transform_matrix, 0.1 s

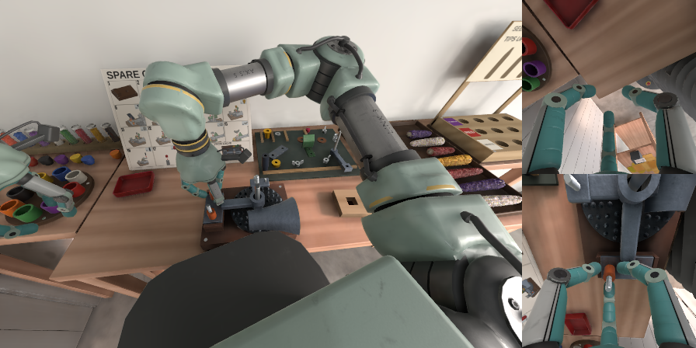R 383 -15 81, 4 -3 -100, -69 72 -5, 28, tips 0 -22 146, 19 11 147, -19 12 146. L 395 268 148, 1 0 -100, -27 -96 -1, 45, tips 0 30 146, 27 -15 147, -26 -16 146. Base. Head -22 47. Camera 99 -28 429, 63 -26 -73, -37 -93 0
right matrix: -0.724 -0.689 0.039 0.383 -0.690 0.723 -0.034 -0.015 -0.004 -0.051 -0.999 0.081; gripper: 0.028; thumb: 0.000 -0.022 0.146; index: 0.019 0.011 0.147; middle: -0.019 0.012 0.146
left matrix: 0.963 -0.270 0.007 0.395 -0.270 -0.963 0.004 0.268 0.006 -0.005 -1.000 0.148; gripper: 0.045; thumb: 0.000 0.030 0.146; index: 0.027 -0.015 0.147; middle: -0.026 -0.016 0.146
base: 0.000 0.000 0.000
head: -0.384 0.821

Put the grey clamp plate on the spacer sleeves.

right matrix: -0.724 -0.689 0.039 0.383 -0.690 0.723 -0.034 -0.015 -0.005 -0.051 -0.999 0.084; gripper: 0.029; thumb: 0.000 -0.023 0.147; middle: -0.019 0.012 0.147
left matrix: 0.963 -0.270 0.007 0.395 -0.270 -0.963 0.005 0.268 0.006 -0.007 -1.000 0.148; thumb: 0.000 0.031 0.146
